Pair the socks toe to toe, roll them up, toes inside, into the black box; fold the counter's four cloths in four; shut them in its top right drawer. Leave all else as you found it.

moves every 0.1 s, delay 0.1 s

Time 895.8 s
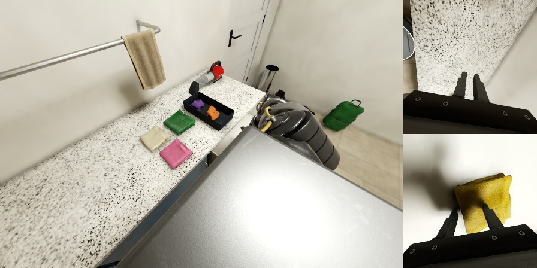C552 R594718393514598516564479574056e577592357 L377597242477587544427454551016e369520159 E452552

hold
hold
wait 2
R499490499
R497479497
R497471495500500502500
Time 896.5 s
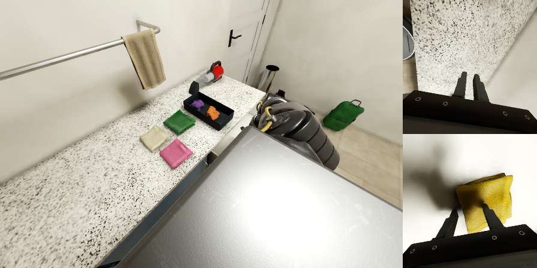C552 R593717393514598516564479574056e578590357 L377597242477587544427454551016e369520159 E452552

R495468494501500503500
R496467494502500504500
R495468494502500506500
R496471495502500506500
R496475496501500505500
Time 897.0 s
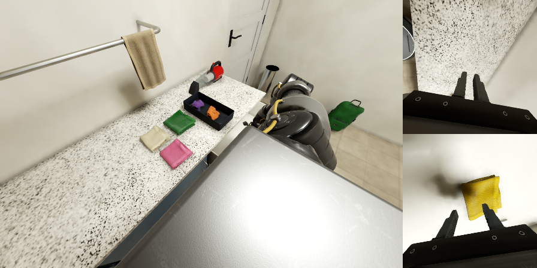C552 R591700390508598518565481573056e590572359 L377597242477587544427454551016e369520159 E452552

R497486497
R499496499500500501500
R500500500
hold
R500498500500500500503
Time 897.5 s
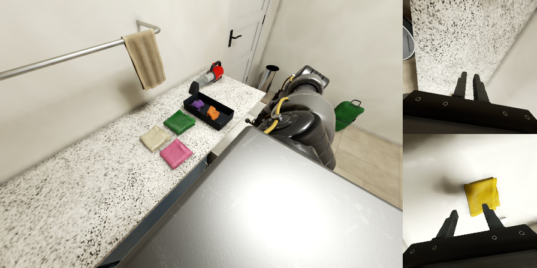C552 R590693389504598520566483573056e595565357 L377597242477587544427454551016e369520159 E452552

R498486499500500501500
R496473499500500502500
R495466499500500503500
R495465498499500503500
R495465498499499503500
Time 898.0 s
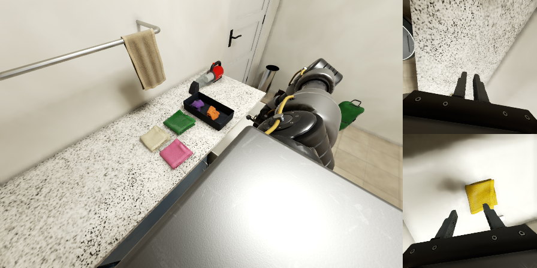C552 R588684388501598520567484573059e601558354 L377597242477587544427454551016e369520159 E452552

R495464499499499503500
R494462499499500503500
R494461498499500504500
R493461498499500504500e518483480
R490460499499500503500e516487481
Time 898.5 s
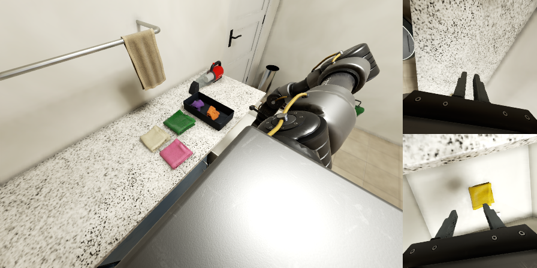C552 R585664387495598519567489574059e611545346 L377597242477587544427454551016e369520159 E452552

R482462500498499503500
R474464501498499502500
R469465501497499502500
R467463502497500502500
R466462501497500502500
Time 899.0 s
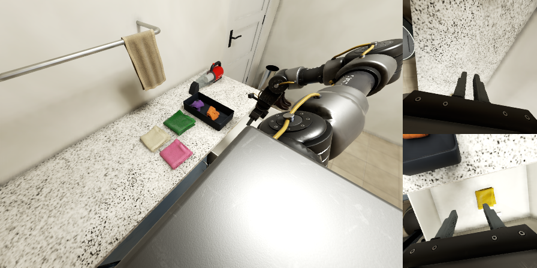C552 R575644387490598516566495575059e616540340 L377598242477587544427454551016e368520159 E452552

R465463501497499503500
R459472500499499504500
R451484499501500504500
R446494499503500504500
R443498499504500505500
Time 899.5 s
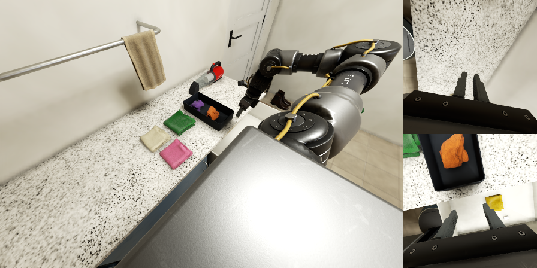C552 R554628387485598514566500575059e612542345 L377598242476587544427454551016e368520159 E452552

R442499498505500506500
R442499497505500506500
R443501493504500505500
R445503487503500503500
R448504481
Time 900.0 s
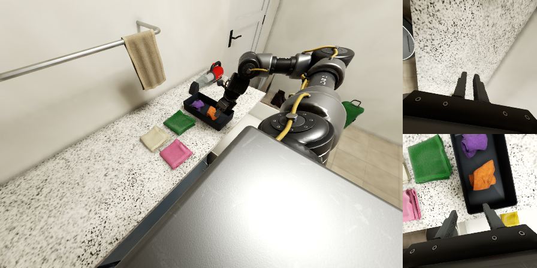C552 R521628385475594522566500575059e594552360 L377598242476587544427454551016e368520159 E452552

R451505476500500501500
R454506474e455514522
R455506474e449508521
R456505475e444501519
R458506475e444494516
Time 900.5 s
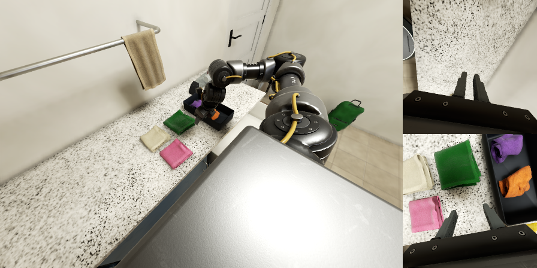C552 R498630373474594522566500575059e574558369 L377597242476587544427454551016e369520159 E452552

R462509473499500497500e438489514
R467511471499501494500e432487511
R472512470498501492500e429484504
R475514469498501490500e427483500
R478514469497502490500e430484493
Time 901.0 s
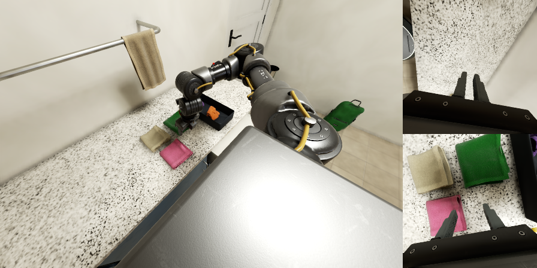C552 R479635358481596521567497574059e541553375 L377598242477587544427454551016e369520159 E452552

R479513471497502490500e433485488
R479512472498502491500e437485483
R480512472498501491500e439486478
R480511473497501491500e445489476
R480511474497501492500e454497477
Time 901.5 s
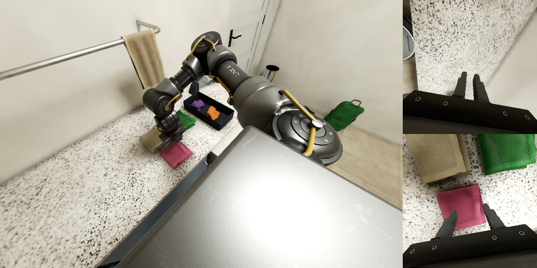C552 R468642343499598518568488572059e505544367 L377597242476587544427454551016e369520159 E452552

R482512474498502492500e460507478
R484511476498502492500
R489506486
R496502495
R500500499
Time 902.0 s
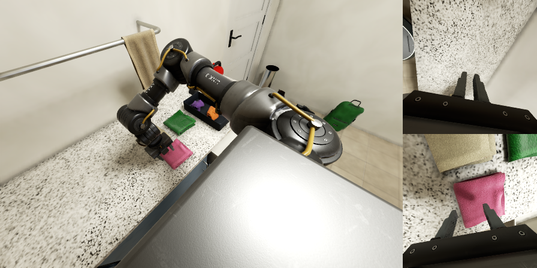C552 R459648331513598514568481571059e486547357 L377598242477587544427454551016e369520159 E452552

hold
hold
R500504500
R500509499
R501512499
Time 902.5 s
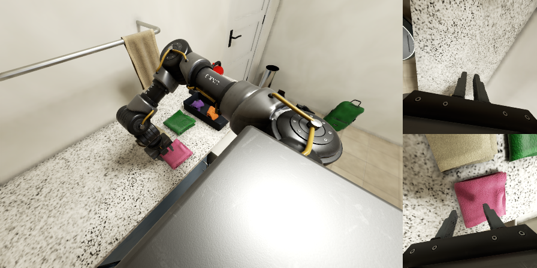C552 R459649331513598514568481571059e486547356 L377598242477587544427454551016e369520159 E452552

R501514499
R501515499
R501514499
R500513499
R500511500
